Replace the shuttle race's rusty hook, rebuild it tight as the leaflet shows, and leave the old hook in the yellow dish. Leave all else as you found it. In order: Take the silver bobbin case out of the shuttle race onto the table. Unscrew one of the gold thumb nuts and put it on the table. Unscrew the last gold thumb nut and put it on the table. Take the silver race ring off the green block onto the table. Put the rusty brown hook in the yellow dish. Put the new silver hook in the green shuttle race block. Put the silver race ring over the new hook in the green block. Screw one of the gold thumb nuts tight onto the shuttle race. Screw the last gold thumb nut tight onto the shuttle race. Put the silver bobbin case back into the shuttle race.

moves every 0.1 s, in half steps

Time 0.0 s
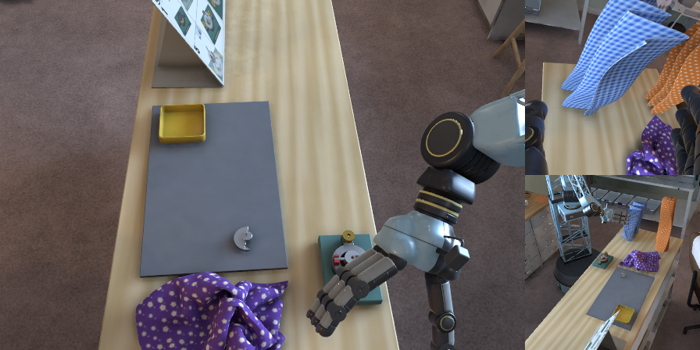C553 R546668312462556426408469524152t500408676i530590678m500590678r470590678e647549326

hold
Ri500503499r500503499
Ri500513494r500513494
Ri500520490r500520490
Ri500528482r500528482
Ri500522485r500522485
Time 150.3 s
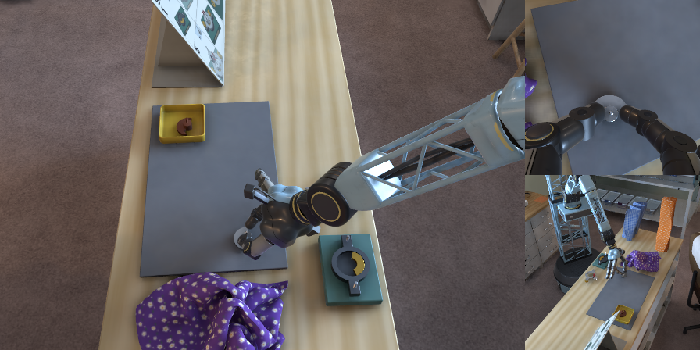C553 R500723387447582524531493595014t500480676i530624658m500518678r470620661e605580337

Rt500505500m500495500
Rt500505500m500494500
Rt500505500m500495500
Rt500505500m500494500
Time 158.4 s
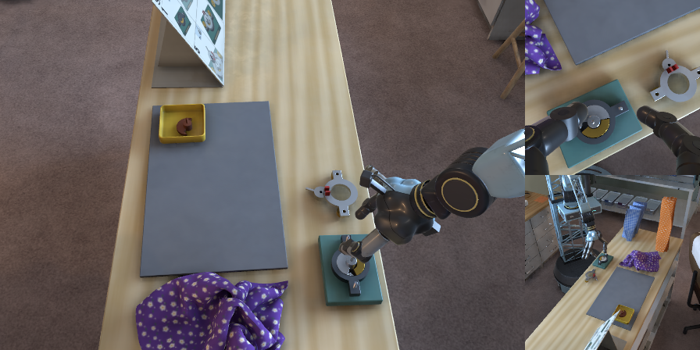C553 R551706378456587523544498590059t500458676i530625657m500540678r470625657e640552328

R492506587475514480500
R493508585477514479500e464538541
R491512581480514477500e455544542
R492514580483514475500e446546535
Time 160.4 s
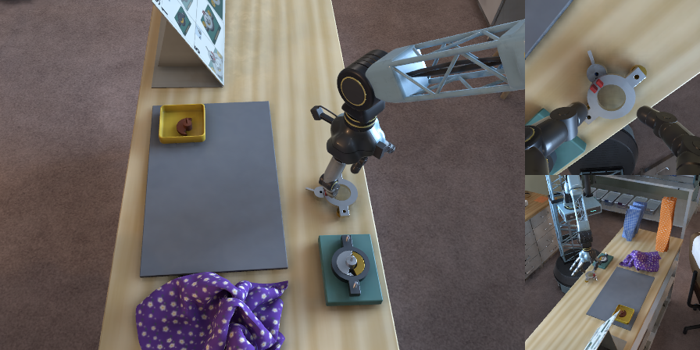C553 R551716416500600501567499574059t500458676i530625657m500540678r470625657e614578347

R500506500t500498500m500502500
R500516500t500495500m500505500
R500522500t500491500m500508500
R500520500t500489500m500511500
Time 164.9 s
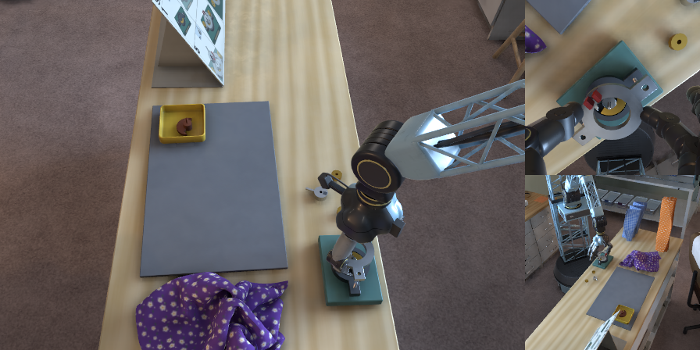C553 R551714371500600501567499574067t500453676i530596676m500544678r470595677e616562323

R500508496
hold
hold
R500504500
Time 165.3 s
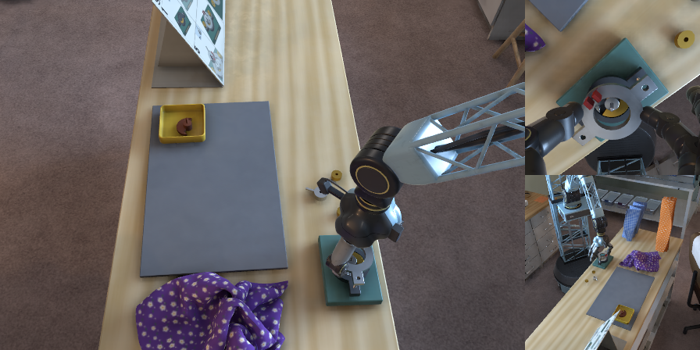C553 R551715371500600501567499574067t500453676i530596676m500544678r470595677e616562323

R499508498
R499510498
R500508500
R501506502
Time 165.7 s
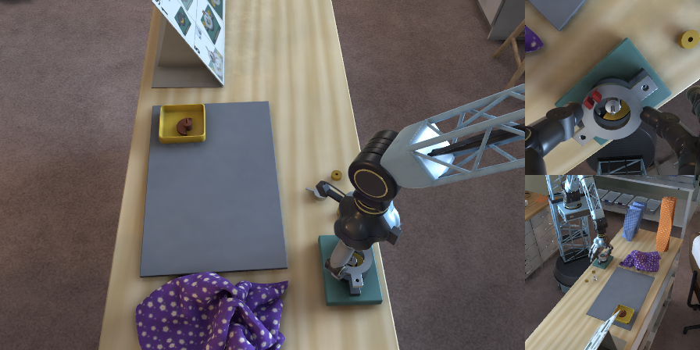C553 R550717371500600501567500574067t500453676i530596676m500544678r470595677e614563324

R501506502
R500510500
R500512500
R500512500
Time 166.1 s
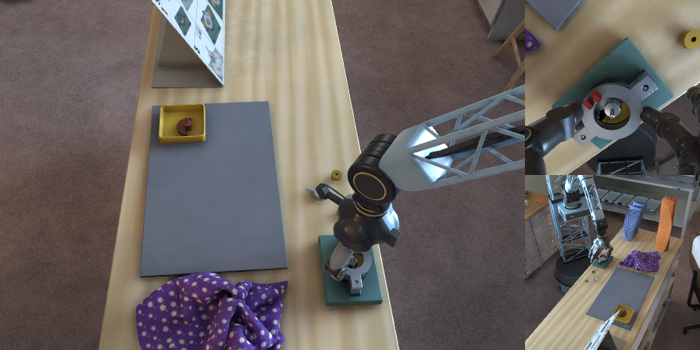C553 R550719371500600501567500574067t500453676i530596676m500544678r470595677e613565324

R500512500
R500510500
R500506500
R502502499
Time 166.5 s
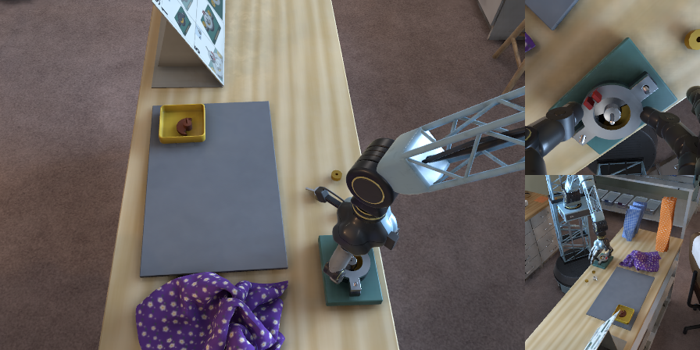C553 R550722371500600501567500574067t500453676i530596676m500544678r470595677e612566325

R502502499
hold
R500500500
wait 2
R500502500t500508499m500488498
Rt500501500m500499500
Rt500499500m500501500
Rt500499500
Rt500499500m500501500
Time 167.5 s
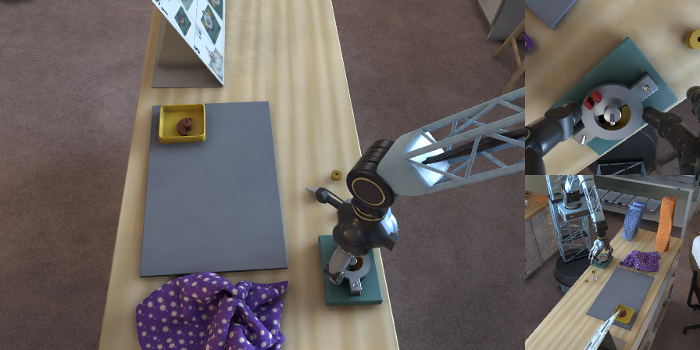C553 R550722371500600501567500574071t500451676i530596676m500546678r470595677e612566325

Rt500499500
R500500500t500495500i500502499m500505500r500502499
Rt500491500i500515492m500509500r500516491
Rt500487500i500528482m500503500r500529481
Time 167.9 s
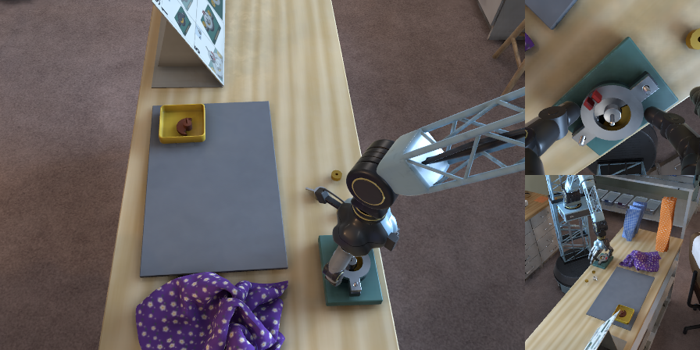C553 R550722371500600501567500574078t500448676i530599674m500550678r470598675e612566325

Rt500495501i500521487m500492500r500522486
Rt500488500i500516488m500501500r500517487
Rt500495500i500507494r500507494
R500488500t500500499
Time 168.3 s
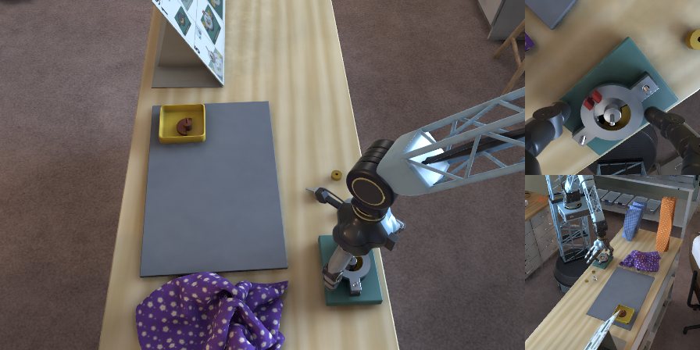C553 R550722371500600501567500574092t500436676i530624658m500551678r470623658e612566325

R500468500t500507500
R501448502500492500500t500508500
R499440507500476500500t500505500i500499501m500495500r500500501
R500450516499452498500t500508500i500495504m500486499r500494505
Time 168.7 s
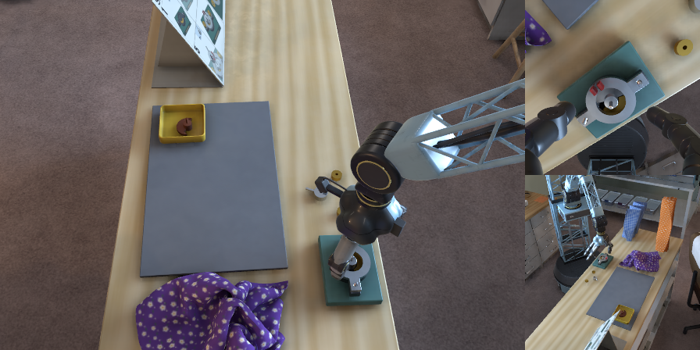C553 R550713371500600501561499579086t500442676i530625657m500552678r470625657e617561323

R499472523499426498500t500501500i500500499m500501500r500500501e531498535
R500490528500412500500t500501500i500501499r500501499
R501502530500408500500r500505496
R499506526500408500500r500504496
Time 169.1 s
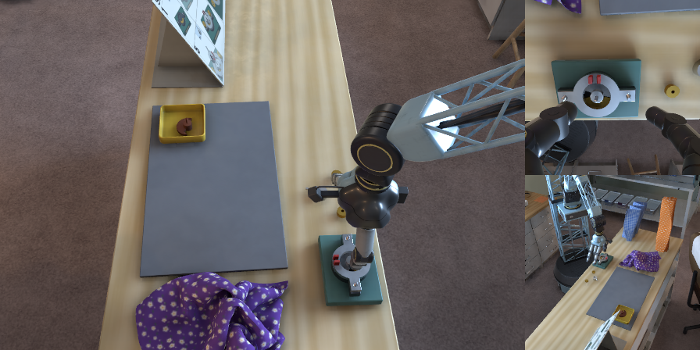C553 R551709377500600501503499600084t500445676i530625657m500552678r470623659e623562331

R500510528500408500500r500502498
R501510530498410501500
R500508532498410501500
R500512537500410500500e524526558
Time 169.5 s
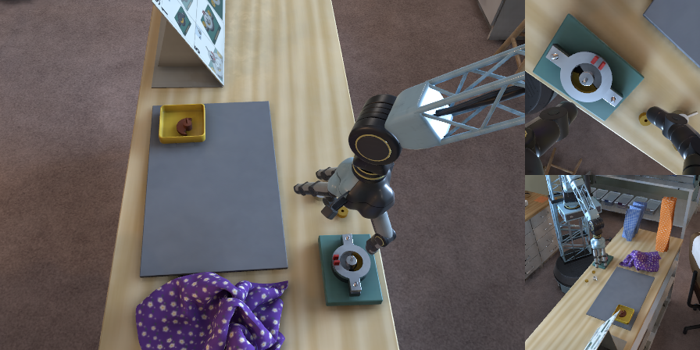C553 R550711383500600500438500578085t500445676i530625657m500553678r470625657e627566342

R501512543500412500500e525530560
R500516553500414500500e521536562
R499520563500414500500e521542566
R499522567500420500500e520546564
